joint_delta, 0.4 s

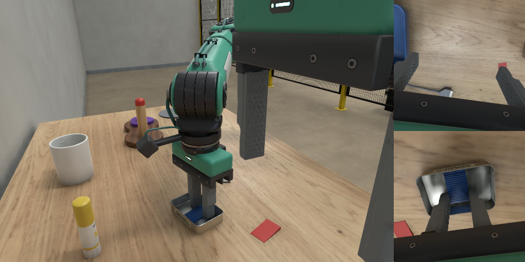R joints 82 21 -93 79 83 -82 43, 659 -72 14, 1 0 -100, 28 -96 0, 27. L joints 80 27 -57 79 75 -115 46, 683 187 226, 0 0 -100, 0 -100 0, 110. Torso joints 574. Camera 800 313 325, -31 -88 -37, -94 35 -4

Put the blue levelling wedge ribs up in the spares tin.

R500500501500500499500515
